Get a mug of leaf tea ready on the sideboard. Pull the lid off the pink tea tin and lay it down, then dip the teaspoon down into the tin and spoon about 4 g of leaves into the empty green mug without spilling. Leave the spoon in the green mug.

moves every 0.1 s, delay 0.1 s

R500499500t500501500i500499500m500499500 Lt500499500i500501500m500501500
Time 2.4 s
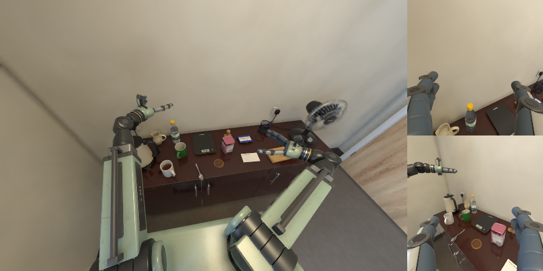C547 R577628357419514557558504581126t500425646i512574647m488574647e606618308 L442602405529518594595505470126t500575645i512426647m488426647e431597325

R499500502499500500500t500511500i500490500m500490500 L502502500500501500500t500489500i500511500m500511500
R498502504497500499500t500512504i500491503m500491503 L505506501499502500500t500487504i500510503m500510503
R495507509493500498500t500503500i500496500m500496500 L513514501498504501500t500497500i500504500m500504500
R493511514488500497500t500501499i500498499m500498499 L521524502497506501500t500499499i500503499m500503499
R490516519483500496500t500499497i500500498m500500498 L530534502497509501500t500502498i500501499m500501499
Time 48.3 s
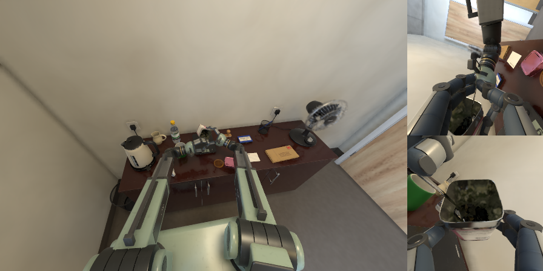C547 R508676420416493553537420547067t500455645i512539647m488538647e556669365 L508673395596491525515596476000t500509644i512494646m488495646e450669357

L496506514502500501500
L497504510505500502500
L498502506509500503500
L499501503513500503500
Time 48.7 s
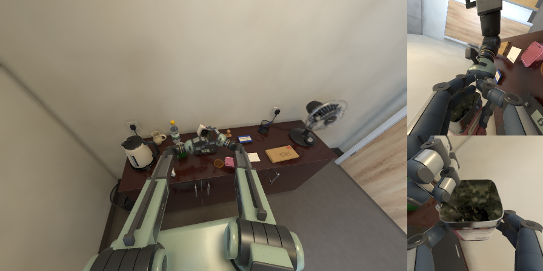C547 R508676420416493553537420547067t500455645i512539647m488538647e556669365 L507676399596491525514597479000t500509644i512495646m488495646e449670362

L499501501515500503500
L500501499516500504500
L501500495516500504500
L503498489514500504500
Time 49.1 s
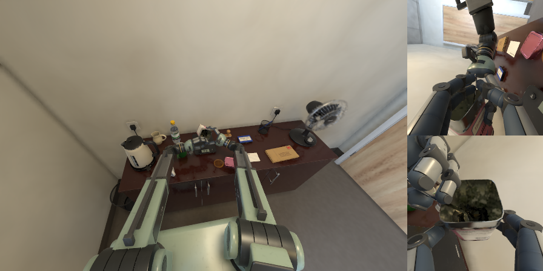C547 R508676420416493553537420547067t500455645i512539647m488538647e556669365 L506676400597491523511599495000t500509644i512494646m488495646e448671363

L505495481511500503500
L506492474508500502500
L508490469506500501500
L508489466505500501500
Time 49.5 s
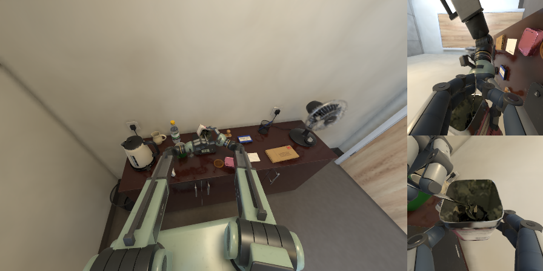C547 R508676420416493553537420547067t500455645i512539647m488538647e556669365 L508675393597491522508599507000t500509644i512495646m488495646e450669356

L509488464
L509488463503500500500
L507488464502500500500
L503489466502498500500
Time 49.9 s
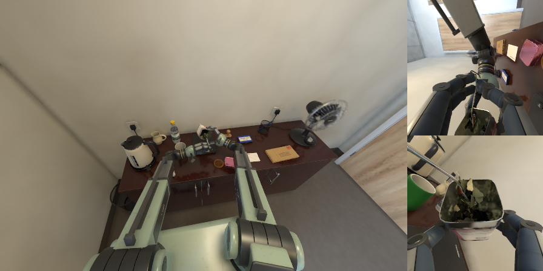C547 R508676420416493553537420547067t500455645i512539647m488538647e556669365 L511672382597491522507599511000t500509644i512495646m488495646e452666344

L494491470502496501500
L485494476502492501500
L476500485501489501500
L471505493501486501500
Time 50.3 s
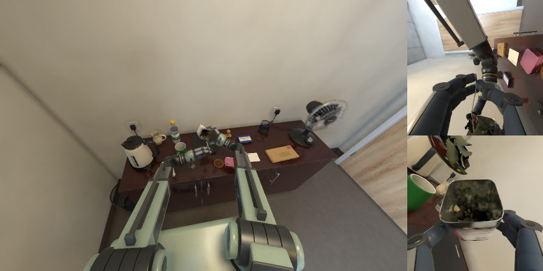C547 R508676420416493553537420547067t500455645i512539647m488538647e556669365 L508669373596491528505599514000t500509644i512495646m488495646e450663332

L468510502500483501500
L468515509500481502500
L468517515499480502500
L468519517499480502500
